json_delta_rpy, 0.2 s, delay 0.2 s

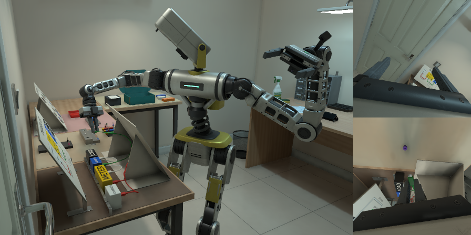R 263 -465 126, 21 40 -89, -96 26 -11, 12. L 339 406 514, 91 -41 -10, -34 -85 40, 110. Base. Camera 1191 522 581, -84 -46 -28, -49 87 2

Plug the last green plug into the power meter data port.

{"right": {"position": {"x": 17.1, "y": 22.1, "z": 9.0}, "rotation": {"roll": -0.8, "pitch": -0.6, "yaw": 8.5}, "grip": 0.00}}
